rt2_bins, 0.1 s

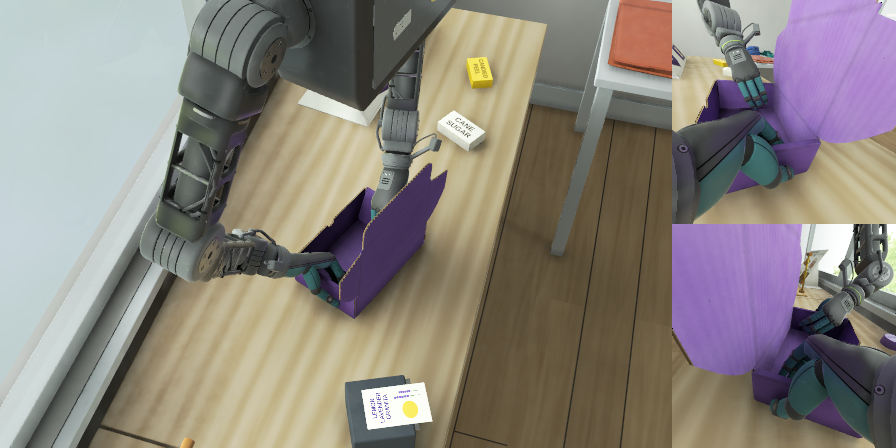R -48 -90 32, -43 6 -90, 12 99 1, 34, tips 15 22 124, 21 69 125, 4 73 125, -13 77 121. L -18 126 30, -67 12 -73, 18 98 0, 5, tips 14 -35 124, 21 -54 125, 4 -55 124, -12 -55 120. Base. Camera -539 909 1455, 34 -52 -78, -85 -53 -2

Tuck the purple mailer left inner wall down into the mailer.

0 127 128 128 124 128 132 219 128 129 128 128 127 128 128 127 127 128 127 128 128 128 128 128 128 128 255 128 128 128 128 128 128 128 128 128 128 128 128 128 128 128
